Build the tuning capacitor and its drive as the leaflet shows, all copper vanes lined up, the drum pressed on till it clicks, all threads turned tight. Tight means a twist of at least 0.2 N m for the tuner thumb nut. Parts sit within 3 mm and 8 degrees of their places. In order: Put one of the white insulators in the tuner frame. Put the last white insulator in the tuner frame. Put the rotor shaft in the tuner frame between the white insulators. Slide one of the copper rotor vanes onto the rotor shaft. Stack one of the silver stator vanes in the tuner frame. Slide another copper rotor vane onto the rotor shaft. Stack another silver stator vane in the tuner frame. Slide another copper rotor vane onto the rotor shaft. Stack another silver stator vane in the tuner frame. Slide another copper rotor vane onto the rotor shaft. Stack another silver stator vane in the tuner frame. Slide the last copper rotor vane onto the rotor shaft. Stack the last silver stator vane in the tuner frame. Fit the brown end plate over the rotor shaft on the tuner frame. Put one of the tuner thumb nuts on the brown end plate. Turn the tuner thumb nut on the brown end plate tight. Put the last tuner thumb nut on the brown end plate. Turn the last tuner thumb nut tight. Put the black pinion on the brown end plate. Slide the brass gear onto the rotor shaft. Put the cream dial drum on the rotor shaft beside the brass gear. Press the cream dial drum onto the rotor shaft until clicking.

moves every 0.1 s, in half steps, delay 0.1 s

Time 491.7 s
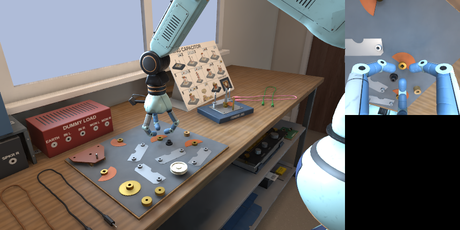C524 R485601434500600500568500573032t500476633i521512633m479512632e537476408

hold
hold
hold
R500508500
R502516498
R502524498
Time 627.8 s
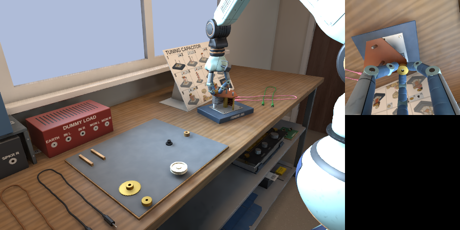C524 R543583493500600500404500529019t500482646i516510645m486508645e571467432

R500498500500620500500
R500498500500618500500
R500498498500618500500
R500498498502616500500t500518491i479487487m521489487
R500498498502616500500
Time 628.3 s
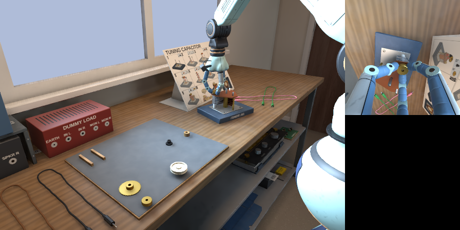C524 R543583493500600500486500599019t500482646i516510645m486508645e571467432

R500498498500618500500
R500498500500618500500
R500498500502616500500
R500498498502618500500
R500498498500618500500
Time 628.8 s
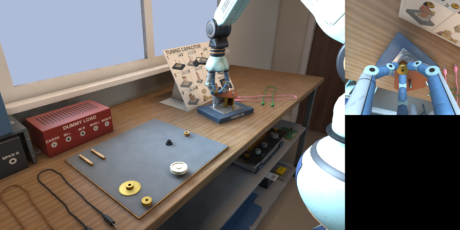C524 R543583493500600500583500556019t500482646i516510645m486509645e571467432

R498500500500618500500
R498500500500614500500
R500498500500598500500
R500498500500576498500t500514494i484489491m516491491
R500498500500546498500t500505498i494496497m506497497
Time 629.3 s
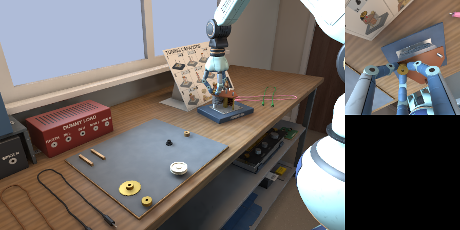C524 R543583493500600500591500459019t500482646i516510646m486509645e571467432

Rt500499500i501501500m499501500
Rt500497500i502502500m497502500
Rt500497500i503502500
Ri502501500
Ri501500500m498501500
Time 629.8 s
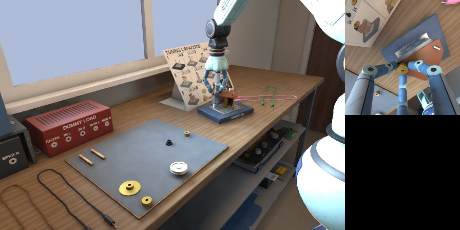C524 R543583493500600500585499448026t500478646i519512646m483511646e571467432

Rt500499500i501500500m497501500
R500498500t500498500
R500492500m497501501
R500488502500496500500i501500500
R500492502500470500500
R500498502500438500500
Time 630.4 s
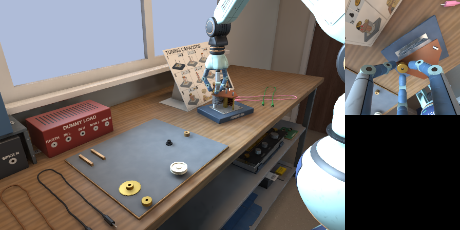C524 R543581493501600500588499452031t500476646i520512646m479512646e571466431

R500500500500410502500
R500500500500390502500
R500500500500386500500
R500500500500382500500
R500500500498382500500
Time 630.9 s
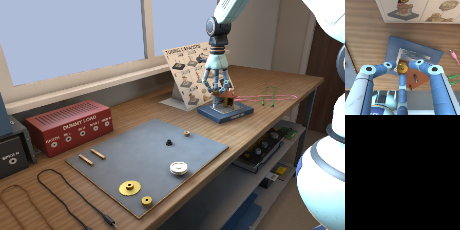C524 R543581493500600500591500542032t500476646i521512646m479512647e571466431

R500500500498384500500
R500500500500382500500
R500500500500380500500
R500500500498384500500
R500500500498384500500
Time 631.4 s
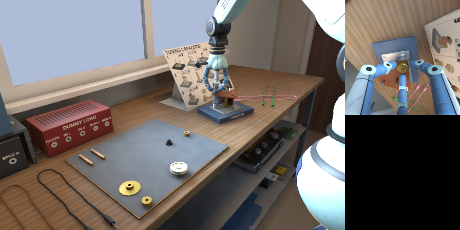C524 R543581493500600500501500600032t500476646i521512646m479512647e571466431

R500500500500382500500
R500500500500382500500
R500500500500382500500
R500500500498382500500
R500500500498380500500
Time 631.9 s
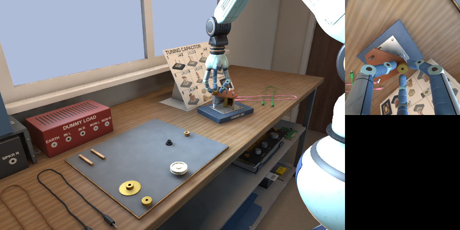C524 R543581493500600500411500545032t500476646i521512646m479512647e571466431

R500502500500382500500
R500502500500382500500
R500502500500382500500
R500504500500382500500
R500504500500382500500
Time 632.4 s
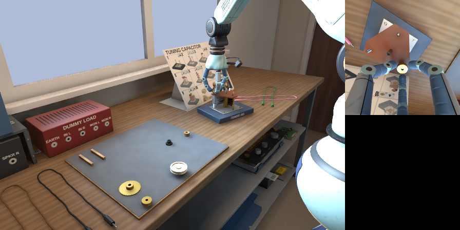C524 R543582493500600500421500439032t500476646i521512646m479512647e571466431

R500504500498384500500
R500504500498388500500
R500504500500402500500
R500504500500424500500t500504500i497498500m504498500
R500502500500454500500
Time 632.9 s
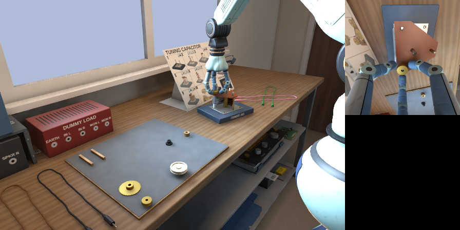C524 R543583493500600500510500401032t500476646i521512646m479512647e571467432

R500502500t500504500m504497500
Rt500504500i497498500m504497500
Rt500504500i497498500m504498500
Rt500499500i497498501m500500499
Rt500504498i496498498m506497497
Rt500512495i487493493m515491492
R500500500t500515493i484491490m518489490
hold
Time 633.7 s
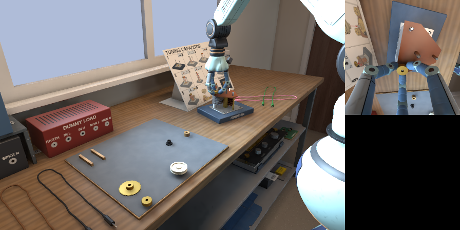C524 R543583493500600500523500403021t500481646i516509646m484509646e571467432

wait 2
R500498500500530500500
R500498500500566500500
R500500500500592500500
R500500500502608500500t500515493i482491490m518487489
R500498500502616500500t500517492i480490488m520486487
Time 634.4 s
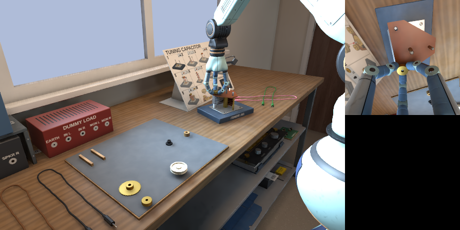C524 R543583493500600500480500402020t500482646i516508646m485510646e571467432

R500498500500618500500t500518490i478489486m522484485
R500498500500616500500
R500498500500616500500
R500498502500618500500t500518491
R500498502500618500500
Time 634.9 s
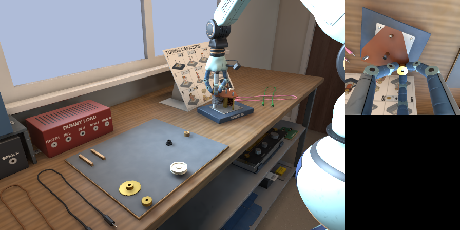C524 R543583493500600500403500475019t500482646i516509645m485509646e571467432

R500498502500618500500
R500498502500620500500
R500498500500618500500
R500498500502616500500
R500498500502620500500
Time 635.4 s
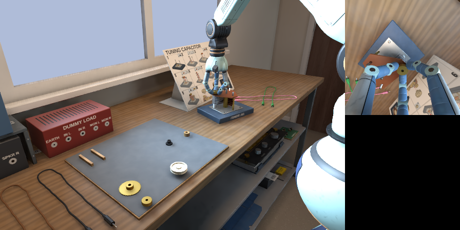C524 R543583493500600500435500576019t500482646i516508645m485509646e571467432

R500498500500620500500
R502498500500618500500
R502498500500620500500
R500498500500618500500m521484485
R500498500502618500500
